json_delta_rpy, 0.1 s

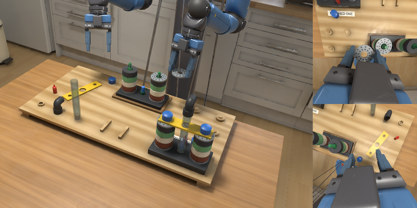R 426 -196 200, 42 24 -87, 48 -88 -1, 65. L 406 128 194, 34 -5 -94, -17 -99 -1, 59. Base. Camera 1306 383 741, -75 -27 -60, -40 91 8

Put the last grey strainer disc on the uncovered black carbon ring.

{"right": {"position": {"x": 0.8, "y": -15.4, "z": -2.0}, "rotation": {"roll": 0.1, "pitch": -0.3, "yaw": 1.7}, "grip": 0.70}, "left": {"position": {"x": 2.5, "y": -22.6, "z": 3.4}, "rotation": {"roll": 0.0, "pitch": 0.2, "yaw": -1.3}, "grip": 0.54}}
